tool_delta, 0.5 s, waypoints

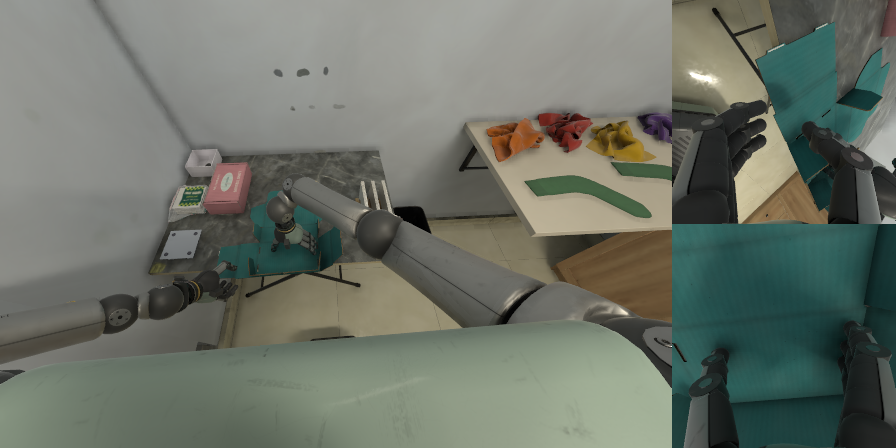R -153 736 377, 1 100 1, 100 -1 6, 126, tips 0 -75 145, 23 74 147, 0 73 147, -23 73 147. L -347 716 257, 20 82 54, 28 -57 77, 41, tips 0 30 145, 23 -28 146, 0 -28 147, -23 -28 147. Camera 753, 0 84 55, 100 0 0

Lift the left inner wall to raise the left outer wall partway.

R495503513501499501490t500510504i500494501m500497502r500491503 L512508535500498502501t500499499i500500500m500500500r500499500
